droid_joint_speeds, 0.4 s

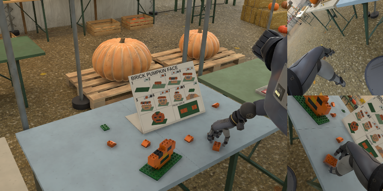R joints -61 -3 18 127 2 -32 21, 157 -341 831, 0 0 -100, 88 -48 0, 26, tips 15 18 125, 15 75 126, 6 44 74, -10 40 66, -22 39 60. L joints -60 6 6 136 6 -43 6, 186 249 865, -6 -2 -100, -100 -6 6, 96, tips 15 12 123, 21 -106 124, 4 -106 125, -13 -107 122, -28 -104 102. Torso joints 838. Base. Camera 638 711 1676, -10 -87 -48, -99 11 2

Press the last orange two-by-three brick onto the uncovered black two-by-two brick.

[0.03, 0.04, -0.04, -0.09, -0.07, 0.05, 0.09, 0.84, 0.000, 0.017, 0.000, 0.000, -0.021, 0.000, 0.000, 0.000, 0.000, 0.000, 0.000, 0.000, 0.000, 0.000, 0.000, 0.00, 0.00, 0.00, 0.00, 0.00, 0.00, 0.00, 0.00, 0.000, 0.000, 0.000, 0.000, 0.000, 0.000, 0.000, 0.000, 0.000, 0.000, 0.000, 0.000, 0.000, 0.000, 0.000, 0.001, 0.000, 0.000, 0.000]
